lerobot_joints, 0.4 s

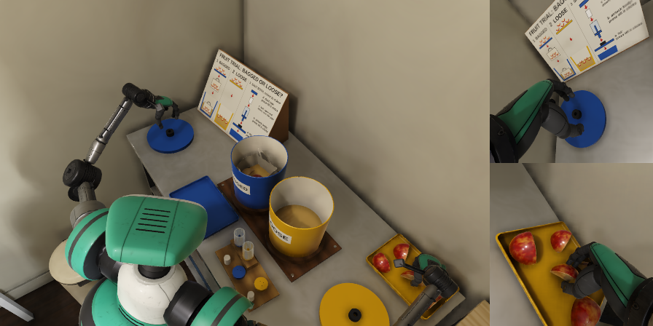R joints 80 70 -48 60 89 -63 -24, 627 -573 799, 0 0 -100, 99 12 0, 35, tips 15 21 124, 23 71 125, 6 71 125, -10 40 66, -22 39 59. L joints 83 65 -31 82 69 -85 3, 626 455 933, 0 0 -100, -100 5 0, 60, tips 15 -9 124, 24 -84 125, 6 -84 125, -10 -40 66, -21 -40 59. Torso joints 103. Base. Camera -71 -400 1898, 54 37 -76, 57 -82 0
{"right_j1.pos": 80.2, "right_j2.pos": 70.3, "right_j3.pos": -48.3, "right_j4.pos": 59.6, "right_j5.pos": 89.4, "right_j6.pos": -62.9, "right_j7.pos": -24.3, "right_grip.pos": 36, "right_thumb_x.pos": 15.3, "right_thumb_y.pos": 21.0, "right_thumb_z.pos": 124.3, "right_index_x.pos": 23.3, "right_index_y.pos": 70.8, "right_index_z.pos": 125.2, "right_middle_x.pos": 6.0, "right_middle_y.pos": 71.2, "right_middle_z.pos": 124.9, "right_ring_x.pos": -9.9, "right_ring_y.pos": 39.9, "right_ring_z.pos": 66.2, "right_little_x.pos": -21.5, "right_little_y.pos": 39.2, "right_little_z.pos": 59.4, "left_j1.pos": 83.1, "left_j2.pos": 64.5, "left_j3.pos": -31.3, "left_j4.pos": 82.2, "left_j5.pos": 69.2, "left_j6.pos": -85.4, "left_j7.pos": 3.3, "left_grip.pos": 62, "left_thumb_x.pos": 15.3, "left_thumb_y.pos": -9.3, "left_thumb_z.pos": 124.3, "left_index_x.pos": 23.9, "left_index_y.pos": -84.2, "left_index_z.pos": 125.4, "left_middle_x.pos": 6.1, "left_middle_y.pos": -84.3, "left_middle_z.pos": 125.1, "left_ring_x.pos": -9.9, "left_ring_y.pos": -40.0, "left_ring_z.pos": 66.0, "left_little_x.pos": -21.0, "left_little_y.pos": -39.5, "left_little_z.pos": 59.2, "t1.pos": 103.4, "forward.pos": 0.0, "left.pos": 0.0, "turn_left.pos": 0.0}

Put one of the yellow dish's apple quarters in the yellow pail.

{"right_j1.pos": 79.7, "right_j2.pos": 70.5, "right_j3.pos": -48.3, "right_j4.pos": 60.1, "right_j5.pos": 89.3, "right_j6.pos": -62.3, "right_j7.pos": -24.2, "right_grip.pos": 18, "right_thumb_x.pos": 15.7, "right_thumb_y.pos": 32.9, "right_thumb_z.pos": 121.9, "right_index_x.pos": 23.2, "right_index_y.pos": 65.1, "right_index_z.pos": 124.4, "right_middle_x.pos": 6.1, "right_middle_y.pos": 66.0, "right_middle_z.pos": 123.7, "right_ring_x.pos": -9.9, "right_ring_y.pos": 39.9, "right_ring_z.pos": 63.7, "right_little_x.pos": -21.0, "right_little_y.pos": 39.2, "right_little_z.pos": 57.4, "left_j1.pos": 83.3, "left_j2.pos": 64.4, "left_j3.pos": -31.3, "left_j4.pos": 82.1, "left_j5.pos": 69.1, "left_j6.pos": -85.5, "left_j7.pos": 3.3, "left_grip.pos": 62, "left_thumb_x.pos": 15.4, "left_thumb_y.pos": -8.7, "left_thumb_z.pos": 124.3, "left_index_x.pos": 23.7, "left_index_y.pos": -83.9, "left_index_z.pos": 125.0, "left_middle_x.pos": 5.8, "left_middle_y.pos": -84.5, "left_middle_z.pos": 125.1, "left_ring_x.pos": -10.0, "left_ring_y.pos": -40.0, "left_ring_z.pos": 65.8, "left_little_x.pos": -20.7, "left_little_y.pos": -39.5, "left_little_z.pos": 59.3, "t1.pos": 103.3, "forward.pos": 0.0, "left.pos": 0.0, "turn_left.pos": 0.0}
